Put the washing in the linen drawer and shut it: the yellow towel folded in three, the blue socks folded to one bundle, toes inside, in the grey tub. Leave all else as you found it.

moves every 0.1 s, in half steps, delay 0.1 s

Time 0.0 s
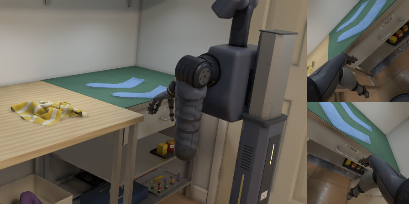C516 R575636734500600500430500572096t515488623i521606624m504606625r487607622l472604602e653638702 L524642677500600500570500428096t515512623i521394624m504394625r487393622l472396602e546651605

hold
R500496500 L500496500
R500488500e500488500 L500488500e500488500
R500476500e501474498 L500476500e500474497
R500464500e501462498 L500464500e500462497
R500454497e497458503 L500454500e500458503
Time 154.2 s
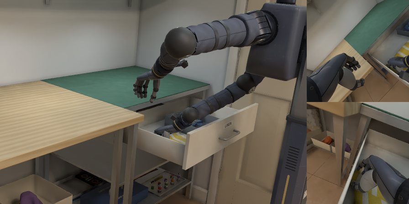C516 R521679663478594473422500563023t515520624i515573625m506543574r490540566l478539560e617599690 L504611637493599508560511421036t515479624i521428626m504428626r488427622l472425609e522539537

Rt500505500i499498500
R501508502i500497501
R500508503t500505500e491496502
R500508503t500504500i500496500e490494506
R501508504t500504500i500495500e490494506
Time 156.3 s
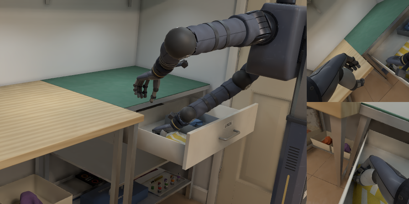C516 R518679665478594473422500563000t515538625i516553626m506543574r490540566l478539560e612595692 L504610637493599508560511421036t515479624i521428626m504428626r488427622l472425609e522539537

R503490503t505539478i508462477m500500497r500500497l501500497
R503478503m500500497r500500497
R501472504m500500497r500500497l501500497
R501472504t505539479m500500497r500500497
R500482503m500500497r500500497l500500498
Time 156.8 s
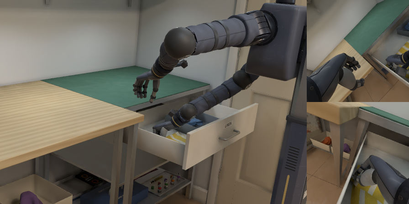C516 R519675666479594473422500563000t516539625i517552626m506543569r490540562l479539556e614596696 L504611637494599508560511421036t515479624i521428626m504428626r488427622l472425609e522539537

Rm500500497r500500497l500500498
Rm500500497l500500498
Rm500500497r500501498l500501498
R502498499m500501498
R506484500502498499500m500501498l500501499
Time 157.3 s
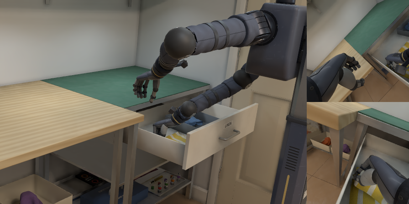C516 R519672666479594473422500563000t516539625i517552626m506544564r491541558l479540552e615595697 L504611637493599508560511421036t515479624i521428626m504428626r488427622l472425609e523539537

R508470503503496497500m500501499r499501499l500501499
R511468504505494496500
R516474500503494495500r499501499l500501499e504492529
R522484494502492493500r500502499e504494526
R526494490501492492500e506496519
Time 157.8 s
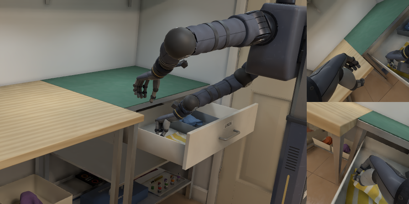C516 R522666666483595475419501559000t516539625i517552626m506545563r490542556l478541551e616594703 L504611637494599508560510421036t515479624i521428626m504428626r488427622l472425609e522539537

R529504488499492490500
R526512485498492489500
R522518486498492489500
R518520490499494490500
R515524490498494491500
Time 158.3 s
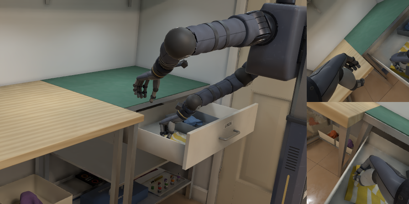C516 R529668662494596473416509553000t516539625i517552626m506545563r490543556l478542551e617594705 L504611637493599508560511421036t515479624i521428626m504428626r488427622l472425609e523539537

R513524491498494491500
R509512495
R503502497
R500500500
hold
R500502500
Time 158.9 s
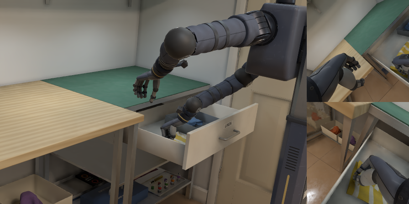C516 R532672661499596472415514551000t516539625i517552626m506545563r490543556l478542551e617594704 L504611637493599508560511421036t515479624i521428626m504428626r488427622l472425609e522539537

R503508497507498505500
R505514496512494511500
R505516496513494512500
R503516497511496512500
R500516500506496510500
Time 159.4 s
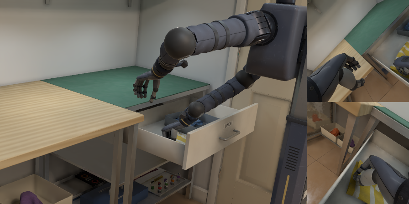C516 R532675660493598480413504548000t516539625i517552626m506545563r490543556l478542551e618596702 L504611637493599508560511421036t515479624i521428626m504428626r488427622l472425609e522539537

R500516503504496507500
hold
R500502500501500502500
hold
hold
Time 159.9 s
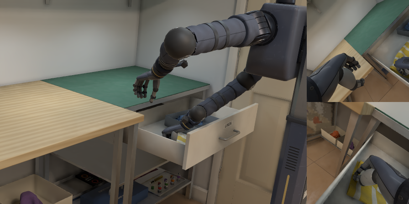C516 R532677661489598482412499547000t516539625i517552626m506545563r490543556l478542551e619597700 L504611637493599508560511421036t515479624i521428626m504428626r488427622l472425609e522539537

hold
R500504500
R500506500
R500504500
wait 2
R503502500t504534482i507467481m500500501r500500501l500500501
R506502498t501513494i502488494m500499505r500499502l501499503e498498504
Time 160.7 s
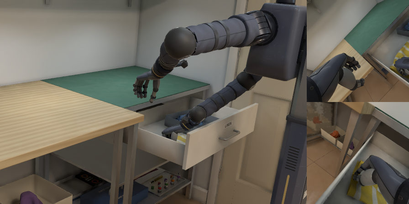C516 R532678661489598482412498547000t516539625i517552626m506545563r490543556l478542551e620598700 L504611637493599508560511421036t515479624i521428626m504428626r488427622l472425609e522539537

R506502498t499487500i499515500m500500506r500499505l501498507
R506502498t499477500i499522500m500498508r500498505l500498505
R506502498t500475500i499526499m500498505
R506500498t500478499i499521499m500499504r500500502l500500502
R507500499t500485498i500513498m500501503r500500502
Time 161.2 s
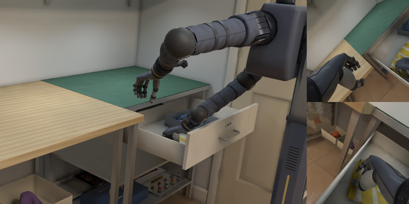C516 R533678660489598482412498547024t515519624i515575625m506542572r490541562l478539557e620597700 L504611637493599508560511421036t515479624i521428626m504428626r488427622l472425609e522539537

R506500498i500502500r500500502l501500502
R506500498t500501500i500497501m500501501r500499503
R507500496t501521499i501482499m500500498r500499501l501500499
R507500496t502535494i503470494m500500497r500500498l500500497
R505500496t503539489i504466489m500500497l501500497
